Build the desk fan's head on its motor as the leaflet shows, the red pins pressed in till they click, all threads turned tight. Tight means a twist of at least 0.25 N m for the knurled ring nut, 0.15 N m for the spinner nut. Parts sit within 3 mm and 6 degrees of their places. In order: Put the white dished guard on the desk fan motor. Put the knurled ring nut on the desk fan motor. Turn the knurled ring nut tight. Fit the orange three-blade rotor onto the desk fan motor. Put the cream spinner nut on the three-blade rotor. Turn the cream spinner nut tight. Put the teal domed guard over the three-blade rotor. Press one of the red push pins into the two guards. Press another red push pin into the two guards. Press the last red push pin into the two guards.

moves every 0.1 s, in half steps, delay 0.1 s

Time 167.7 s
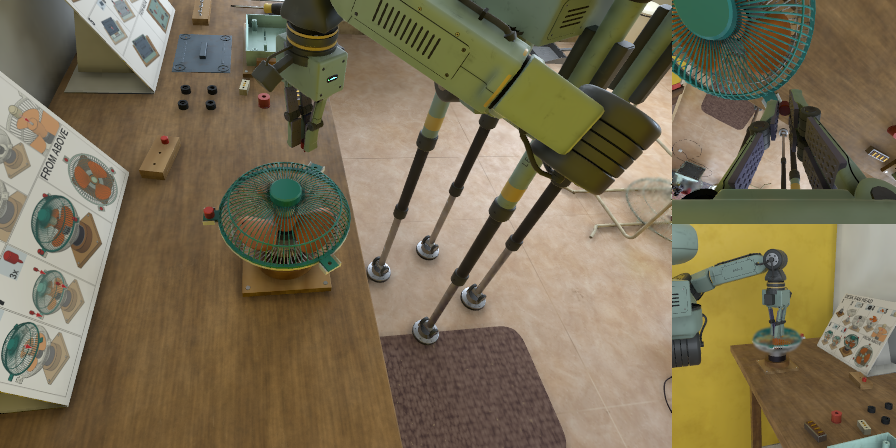C550 R500599373499600500432499573011e580564339

R508518498500502500500
R502508498500502500500
hold
hold
hold
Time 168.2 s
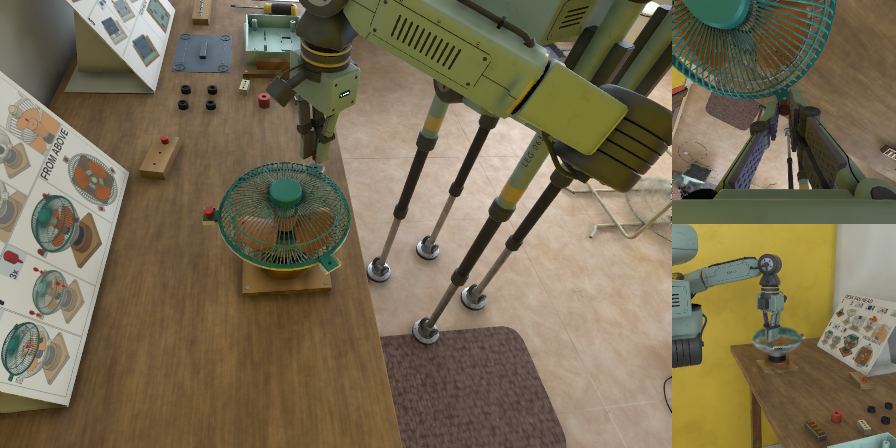C550 R503602372500600500433500575011e585563340

hold
R500502502
R500506502
R498512500
R498516500
R500518500
R500516500
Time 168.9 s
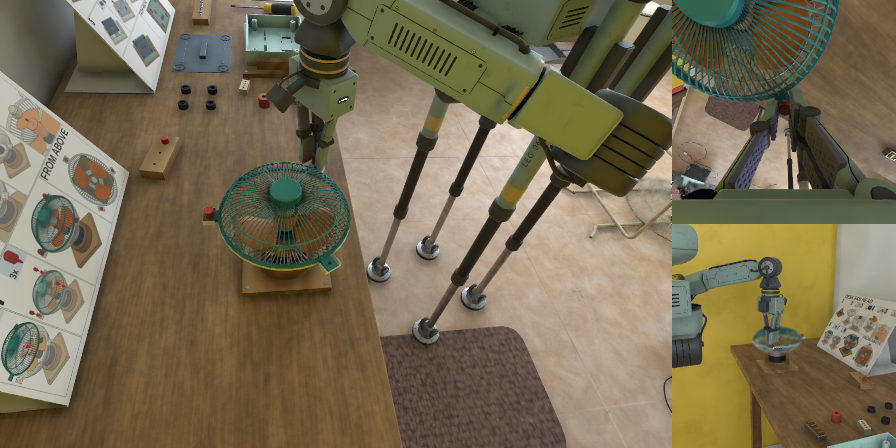C550 R503606372500600500433500575011e585565339

R500518500
R500520500
R500522500
R500524500e504504500
R500524500
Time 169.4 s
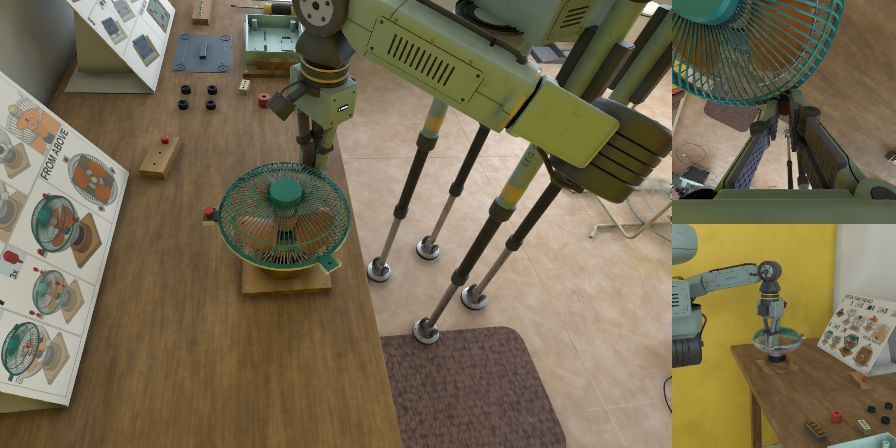C550 R503608372499600500433500575011e585567339

R500526500
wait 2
R500520500
R500512500
R500506500
R500500500
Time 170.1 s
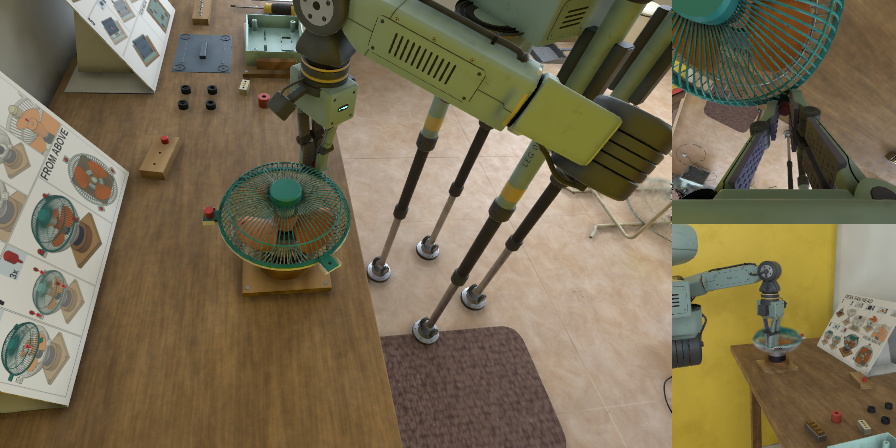C550 R503608372499600500433500575011e585566339

R500498500
hold
hold
R500498502500500500510
R500498502500500500507
hold
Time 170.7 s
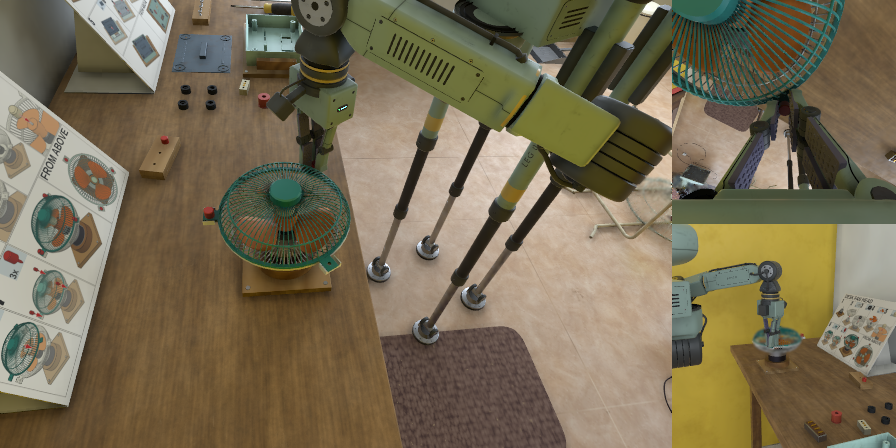C550 R503608372500600500433500575012e585566339

hold
R498488500500498500500
R494468502500496500500
R478460509500492500500e476466509
R457470520500486500500e456460510
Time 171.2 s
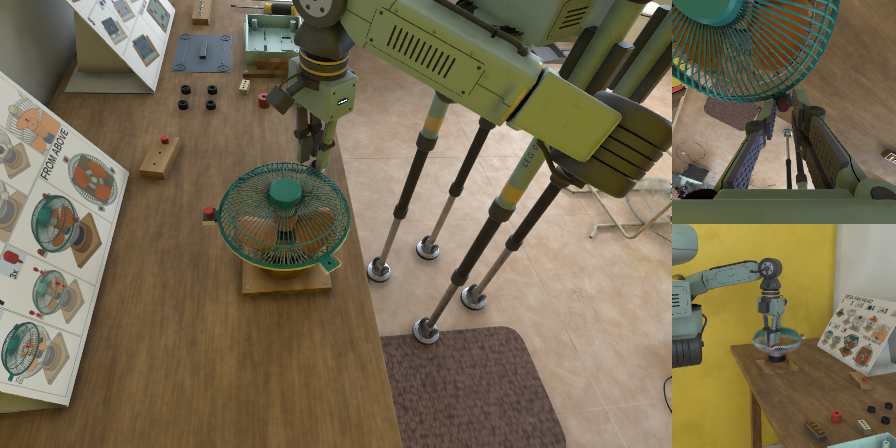C550 R503604372500600500432500574018e584564340

R438486531500480500503e434466509
R418500540500474500500e415466514
R406510545500470500503e398486511
R404518547500468500500e390506510
R404524549500464502500
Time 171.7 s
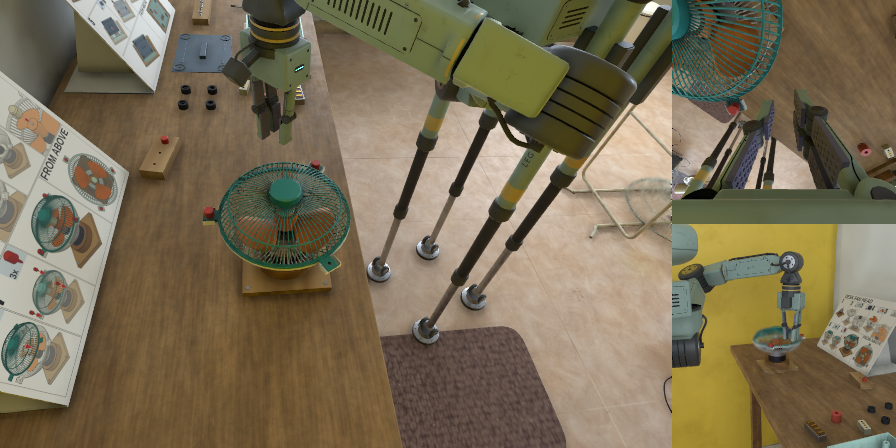C550 R484601381501600500419500558022e564556343

R406526547500462502500e399512523
R406526547500464502503e399526525
R404530545500464502500e404520533
R406532545498464502500e412508541
R408532547498464502500e416508546
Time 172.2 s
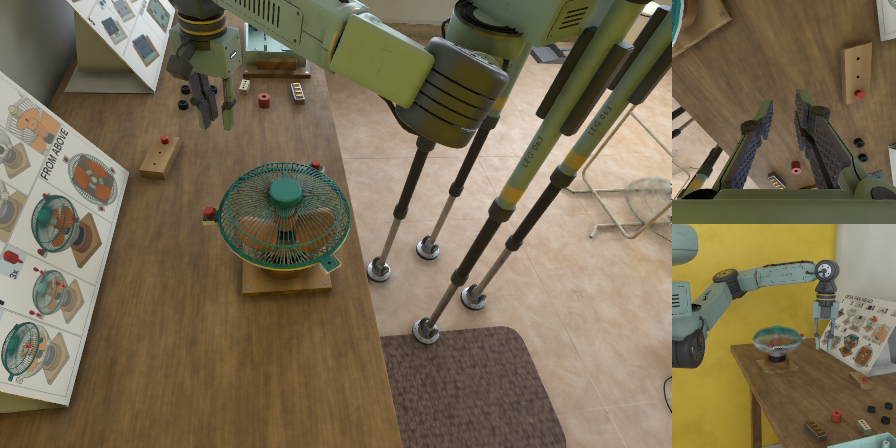C550 R458608394501600501404501528025e535559350

R408534545500466502500e419512550
R408536545500470502500e421518554
R420532538500476502500e433518552
R436526531500480502500
R459518518500488504500
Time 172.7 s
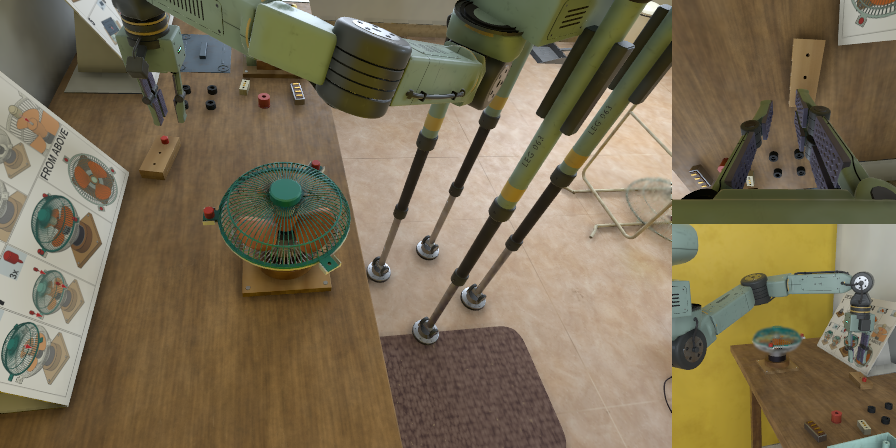C550 R434617406501600500400501498025e513563364

R482508507
R496502500
R500500500500500500500
hold
hold
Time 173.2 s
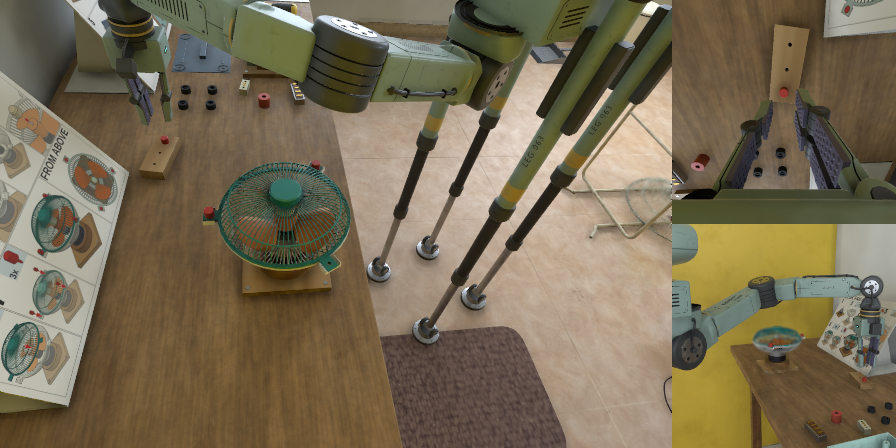C550 R428619408500600500400500493025e509565368

R500516500
R500534500
R500546498
R500550498e502516492
R502544500
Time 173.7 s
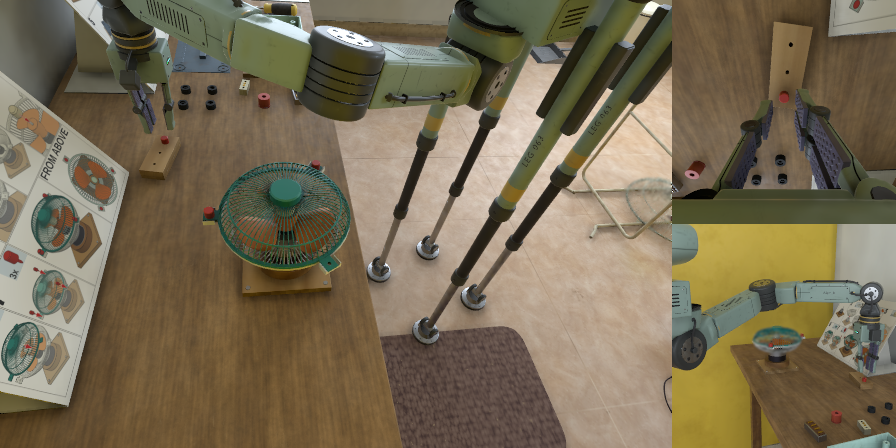C550 R428626408500600500400500493025e508569366

R500532500
R500516500
R500506500
hold
hold
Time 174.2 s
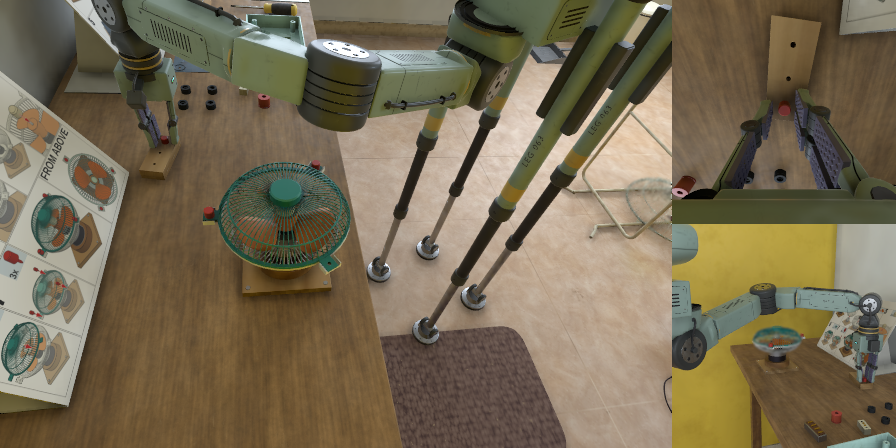C550 R428632408500600500400500493025e508571366

R500500500500500500475
hold
hold
hold
hold
hold
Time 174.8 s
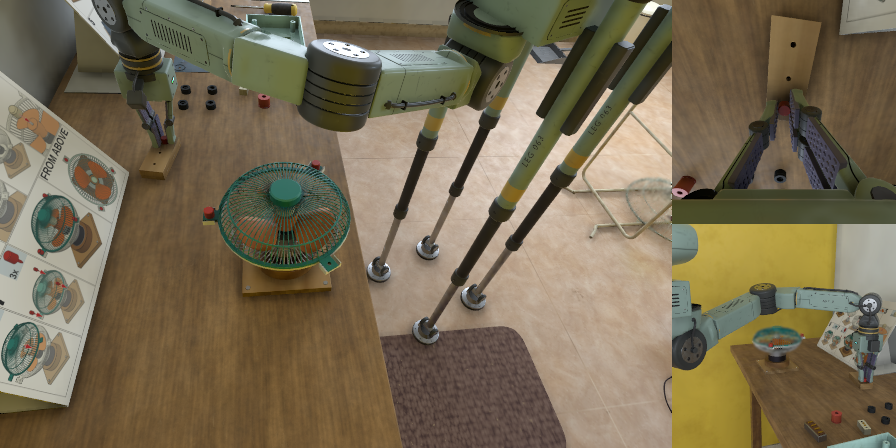C550 R428632408500600500400500493012e508571366

hold
hold
hold
hold
R500490500
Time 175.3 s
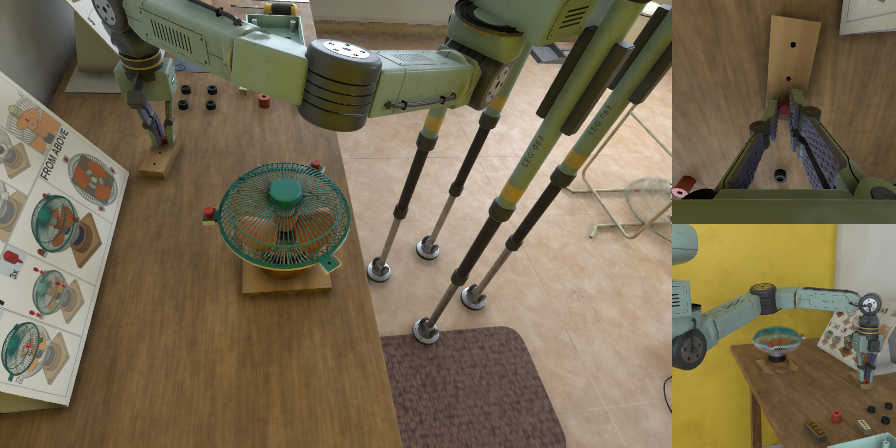C550 R428632408500600500400500493011e508571366

R502472498500498500500
R509456489500496500500
R521446477500490500500e525468487
R534444464500486500500e541462476
R548440451500484500500e554462467
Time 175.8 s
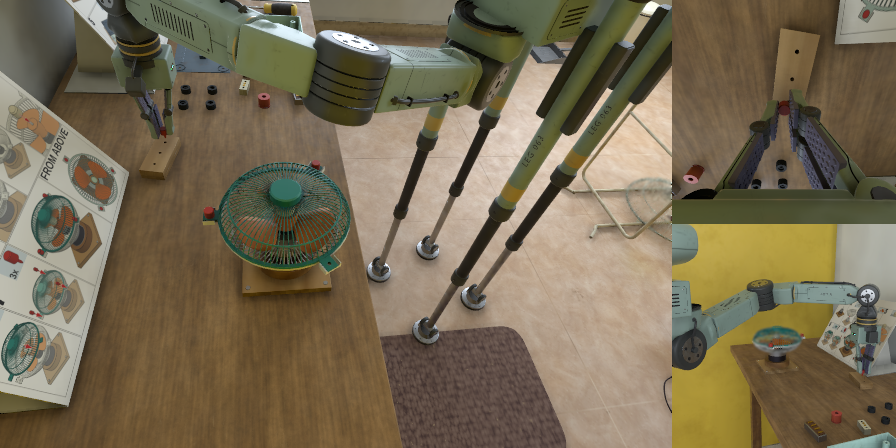C550 R431622405500600500401500488011e514564363

R557444441500480498500e562472461
R563446435500478498500e562494455
R565450435500476498500
R565454433500476498500
R567456432500476498500
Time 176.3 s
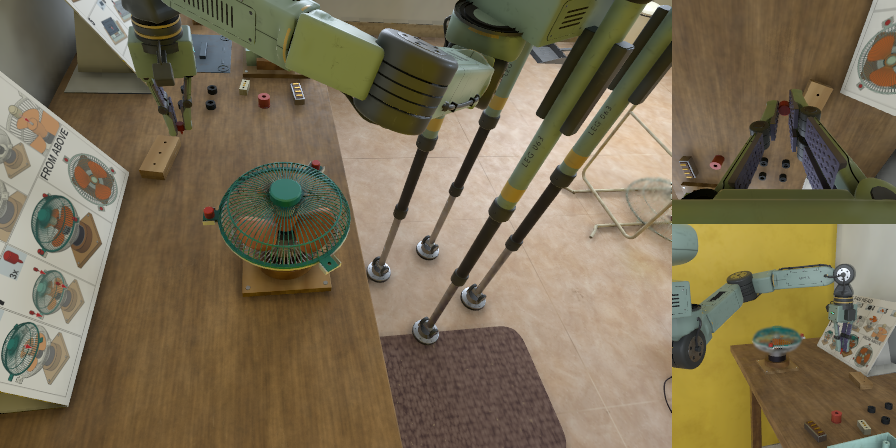C550 R448607388499600500405499468011e532559351

R567462432500474498500e575476474
R566464430500474498500e579476478
R566464430500474498500e577484480
R568466428500474498500e577488484
R566468430500474498500e575488488
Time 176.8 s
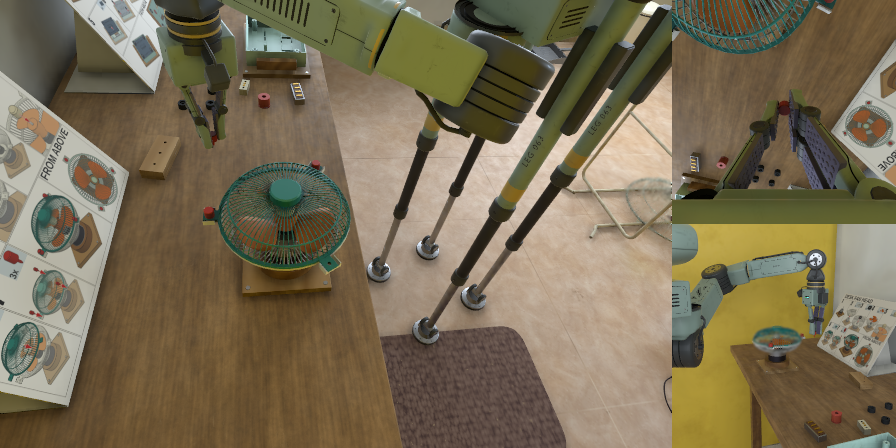C550 R465597371500600500415500448011e550555346

R568470428500472498500e576488492
R570474426500474500500e576492494
R572478426500474500500e576496496
R570484428500476498500e568498498
R570488426500476498500e568502500
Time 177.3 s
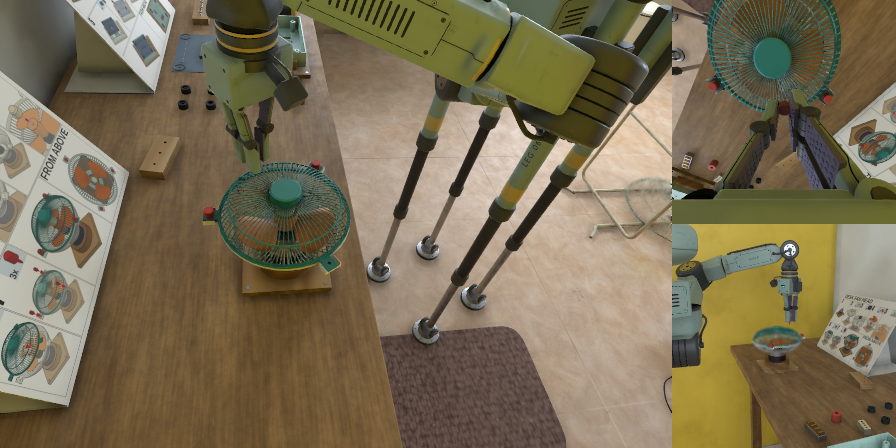C550 R486589350499600500432500427011e575553344

R570496426500476498500e564506503
R568508428500478498500e562510503
R565522433500480500500e560516501
R553536443500482500500e550520499
R540550458500484500500e538524498
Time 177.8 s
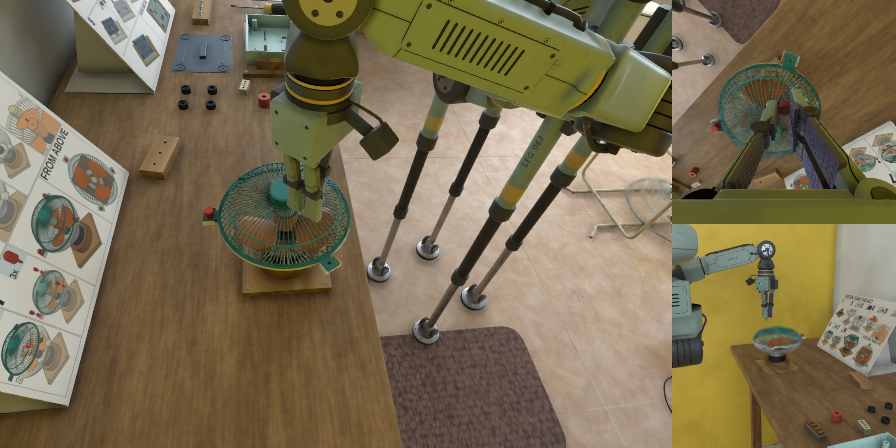C550 R505591330500600501449500414011e592557344

R523552477498490498500
R509548489498494500500
R504532498500496500500
hold
R500502500
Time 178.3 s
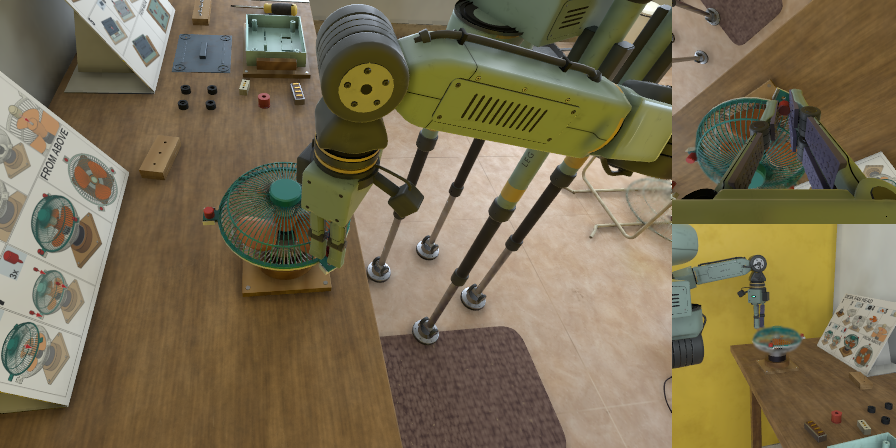C550 R509603326500600500456500410011e596561343

hold
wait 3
R498502502
R498506502
R500512500
R500516500
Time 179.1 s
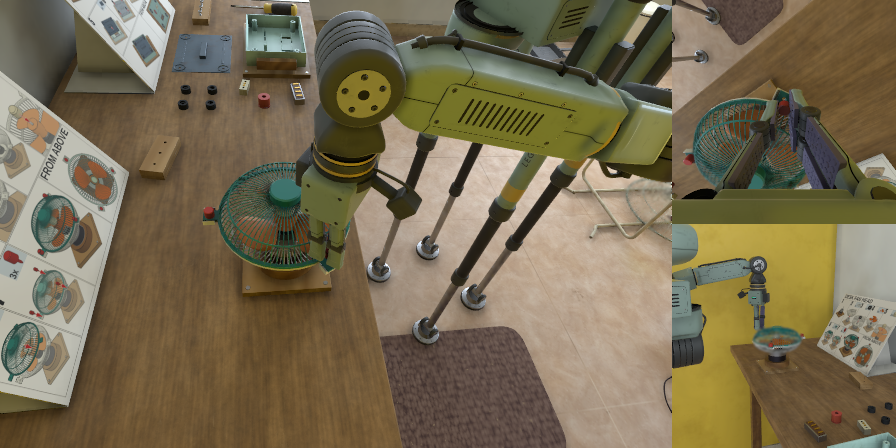C550 R509604326500600501456500410011e596562343

R500516500
R500516500
R500518498e504502500
R500522498
R500524498
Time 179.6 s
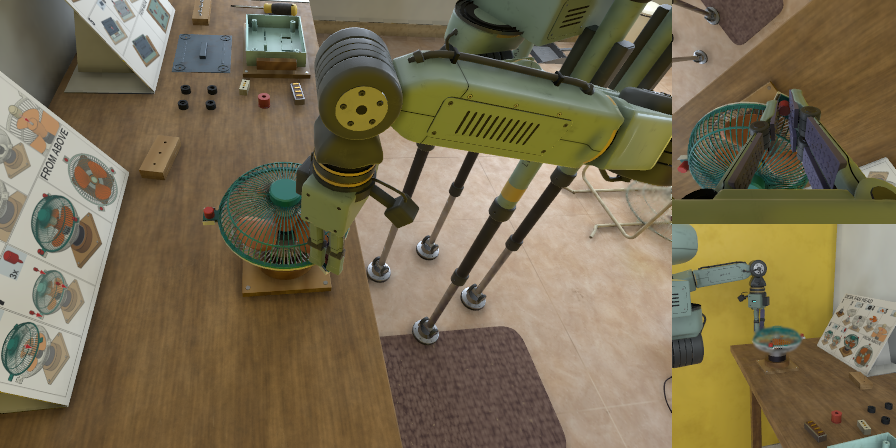C550 R509607326500600500456500410011e596563343

R498528498
R498530498
R498528498
hold
hold
R498518498
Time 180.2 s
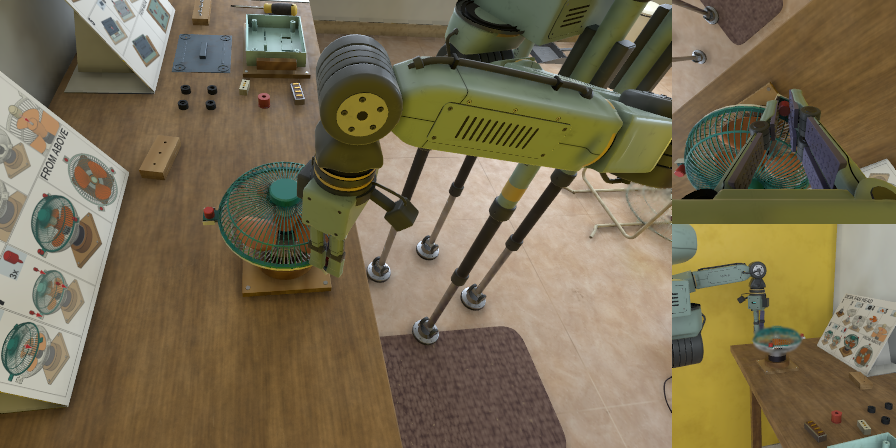C550 R510608326500600500456500410011e597564342

R498510498
R498504498
R498498500
R498496500
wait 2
R498496500500500500510
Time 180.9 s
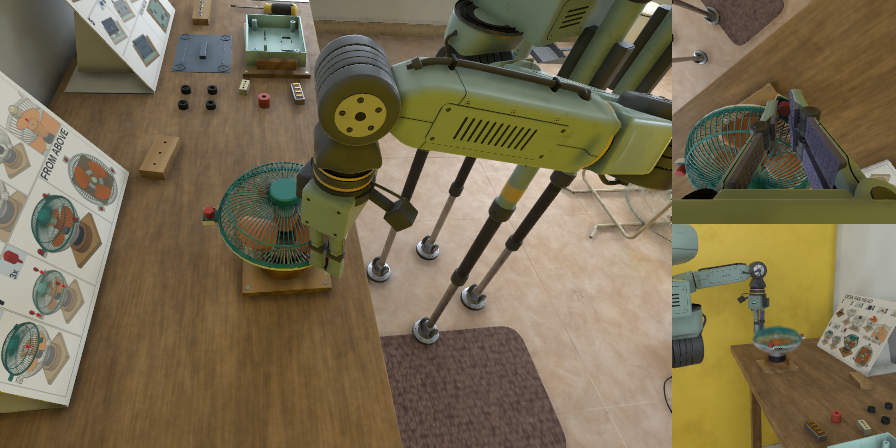C550 R509608326500600501456501410011e596564342

R498496500500500500507
hold
hold
R500490498
R500468500e498482506
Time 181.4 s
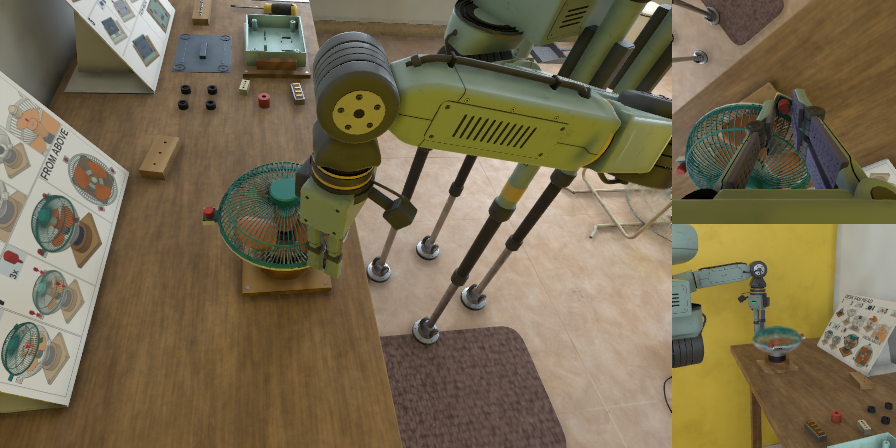C550 R509607326500600501456501410018e596564342

R500454500494500504506e503474512
R500452498486500509500e515474515
R500458498481500513514
R498468498475500515500
R498476498473500517513
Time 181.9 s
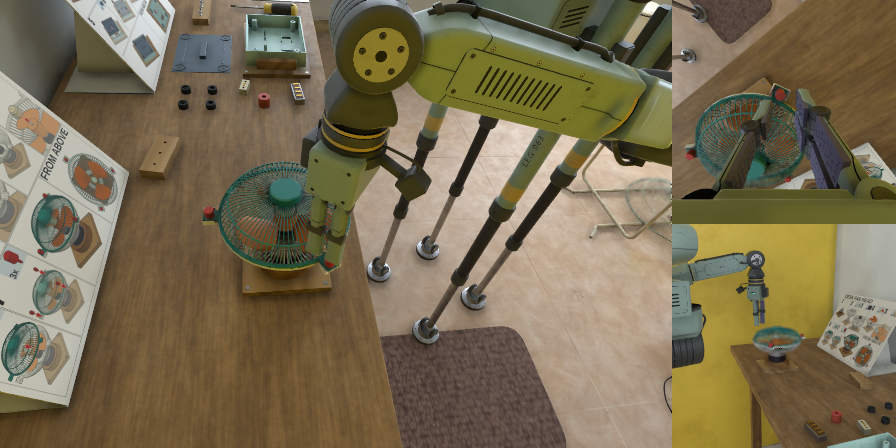C550 R509596326493599489456487411032e601558346

R498480498471500518500
R500480498471500520514e541512512
R500480498473500519500
R498480496473500519514
R498480496471500518500
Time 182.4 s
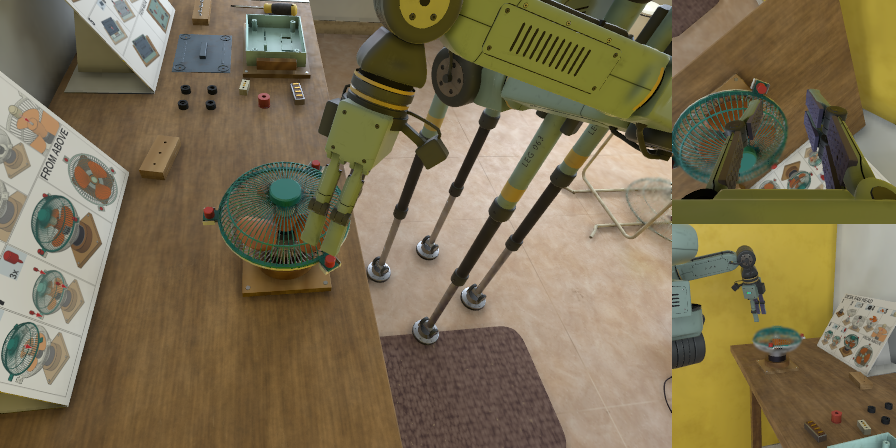C550 R509590325476590463462456419051e611560350

R498480498471500518500
R498478498471500520500
R500476498473500519500e533508516
R500474498473500519500e531508516
R500480498479500513500e523508511
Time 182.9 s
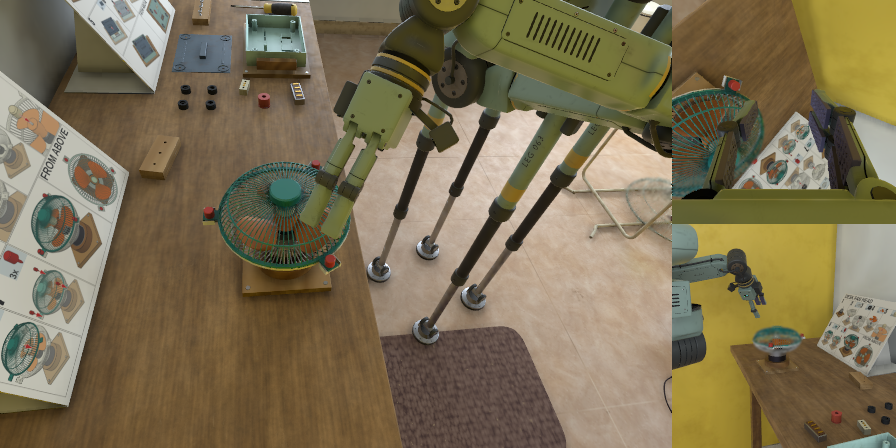C550 R508584324462571440472430435059e620562354

R498492500490502507500e510504505
Re502504500
R500500500
hold
hold
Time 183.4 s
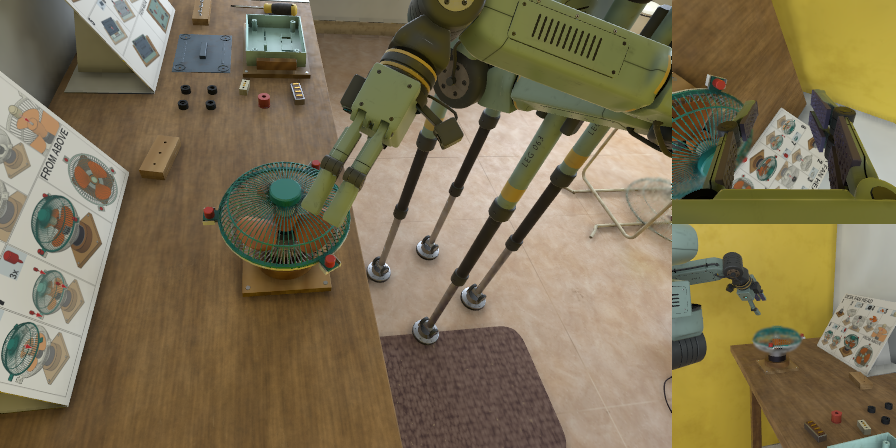C550 R508582324458564436475424440059e621563355

hold
hold
hold
hold
hold
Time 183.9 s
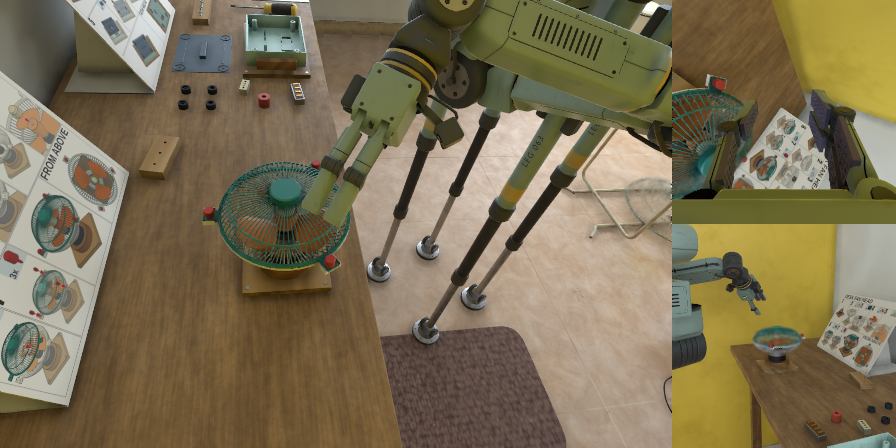C550 R508582324458564436475424440059e621563355

hold
hold
hold
hold
hold
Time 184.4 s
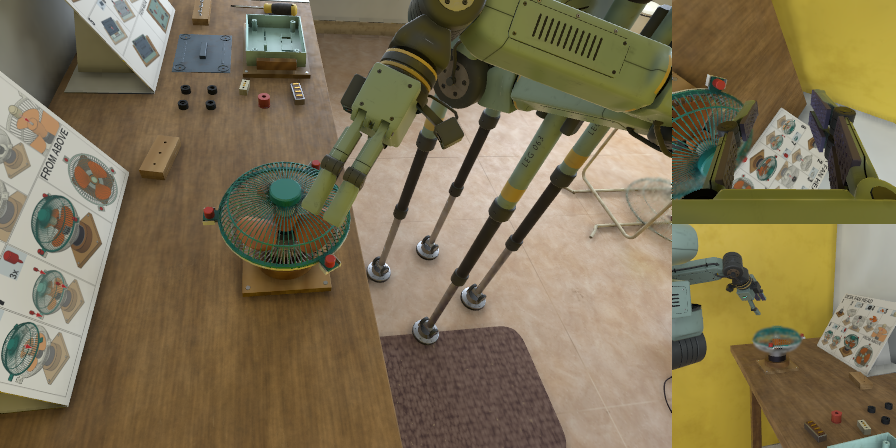C550 R508582324458564436475424440059e621563355

done
